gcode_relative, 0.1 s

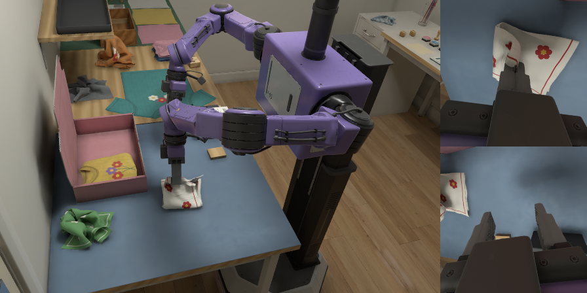R 412 -221 138, 20 29 -94, 4 -96 -29, 61. L 454 36 73, 5 34 -94, -16 -93 -34, 4. Base. Camera 631 825 896, -28 -71 -64, -95 31 7

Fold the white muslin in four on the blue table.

T2 G91 G1 X-0.9 Y-8.0 Z-6.3 A1.1 B-0.2 C-0.1 S6.3
